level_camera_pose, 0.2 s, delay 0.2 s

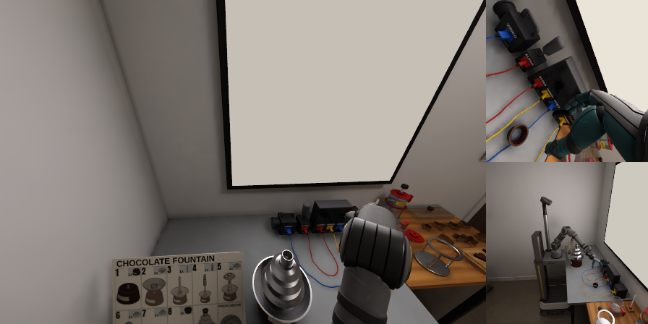R 476 581 476, 34 94 -4, 1 3 100, 62, tips 13 2 104, 18 76 105, 3 77 105. Base. Camera 783, 0 47 88, 100 0 0
R619645369534594496501503600062t500500500i500500500m500500500 B500500500

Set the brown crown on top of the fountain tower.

R628672369533594500500500600062
